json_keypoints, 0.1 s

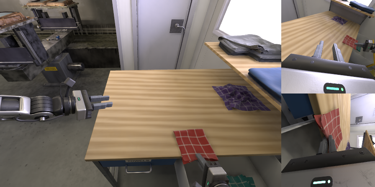R 305 -251 807, 89 5 -45, 45 3 89, 7. L 456 135 1005, 46 -82 -35, -87 -49 0, 31. Base. Head 0 43. Camera 123 0 1359, 73 0 -68, 0 -100 0
{"right": {"points": [198.0, -257.5, 861.5, 298.9, -251.3, 795.5, 311.0, -250.5, 819.5]}, "left": {"points": [400.5, 232.5, 1046.7, 434.0, 122.2, 1005.0, 478.1, 147.1, 1005.1]}, "base": [0.0, 0.0, 0.000], "head": [-0.002, 0.750]}

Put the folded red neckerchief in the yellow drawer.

{"right": {"points": [196.4, -258.4, 861.6, 298.3, -252.2, 797.7, 308.2, -251.6, 817.3]}, "left": {"points": [400.7, 232.2, 1046.6, 434.2, 121.9, 1004.9, 478.3, 146.8, 1005.1]}}
